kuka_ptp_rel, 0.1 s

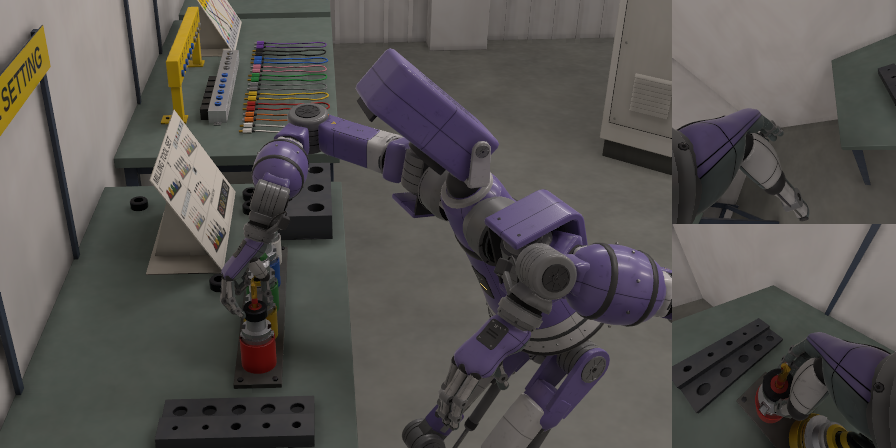R joints 128 65 -103 122 72 -56 74, 487 -159 156, -15 35 -93, 98 -3 -17, 40, tips 8 20 124, 25 75 125, 6 75 125, -10 43 56. L joints 103 117 -47 128 98 -74 27, 334 428 322, 0 0 -100, -99 -17 0, 96, tips 15 12 123, 21 -106 124, 4 -106 125, -13 -107 122. Torso joints 383. Base. Camera 922 1281 1217, -34 -79 -50, -91 40 -1

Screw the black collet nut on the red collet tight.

R: PTP_REL {A1 0.00, A2 0.07, A3 0.00, A4 0.03, A5 0.01, A6 0.02, A7 -0.04}
R: GRIP(27.2)
R: SET_thumb({thumb_x -3.5, thumb_y -8.2, thumb_z 1.1})
R: SET_index({index_x 1.0, index_y 4.1, index_z 0.5})
R: SET_middle({middle_x 0.1, middle_y 3.5, middle_z 0.5})
L: PTP_REL {A1 0.01, A2 0.01, A3 0.05, A4 0.06, A5 0.01, A6 -0.03, A7 0.05}
